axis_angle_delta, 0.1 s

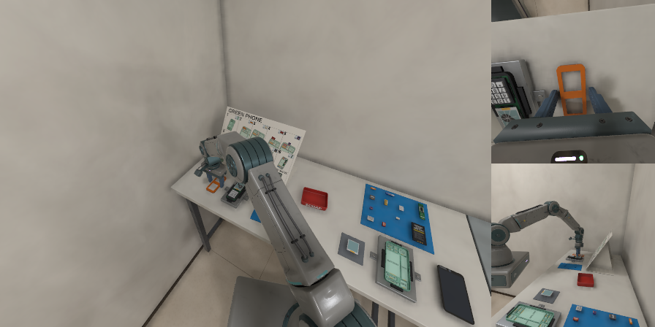R 570 411 14, 1 0 -100, 35 94 0, 62. Base. Camera 5 165 718, 71 12 -69, 17 -99 0

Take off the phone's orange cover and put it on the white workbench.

position: 0.0 0.0 0.6
base: 0.0 0.0 0.0
